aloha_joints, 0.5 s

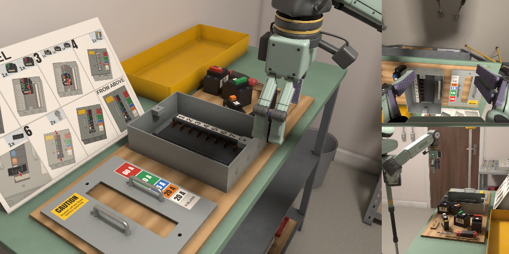R joints 71 113 -52 107 -53 115 -127, 570 -58 230, 0 0 -100, 0 100 0, 120. Torso joints 582. Base. Camera 451 440 548, 42 -71 -56, -86 -50 0
[1.238, 1.978, -0.905, 1.870, -0.925, 2.010, -2.218, 1.00, 0.582, 0.000, 0.000, 0.000]

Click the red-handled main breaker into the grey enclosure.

[1.237, 1.977, -0.907, 1.868, -0.926, 2.010, -2.220, 1.00, 0.582, 0.064, -0.072, 0.000]
